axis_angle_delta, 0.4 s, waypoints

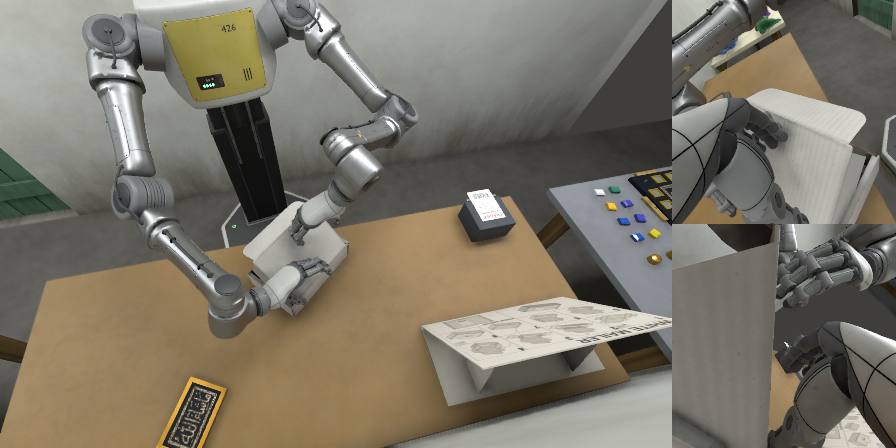R 691 44 99, 4 58 -81, -43 74 51, 86, tips 10 1 134, 25 103 136, 7 103 135, -11 104 131. L 579 103 178, -10 7 -99, -2 100 7, 86, tips 10 0 134, 25 -102 136, 7 -103 136, -12 -103 131. Base. Camera 1021 -13 877, -51 20 -83, 36 93 0

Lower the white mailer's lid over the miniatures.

right position: 0.0 0.1 -0.1; rotation: 0.71 0.69 -0.14 1.3; gripper: 9.1; thumb: -0.1 -0.6 -0.1; index: 0.0 0.0 0.0; middle: 0.0 0.0 0.0; ring: 0.0 0.0 0.0
left position: 0.0 0.1 0.0; rotation: -0.94 -0.17 0.28 0.8; gripper: 8.6; thumb: 0.0 0.0 0.0; index: 0.0 0.0 0.0; middle: 0.0 0.0 0.0; ring: 0.0 0.0 0.0
base: 0.0 0.0 0.0
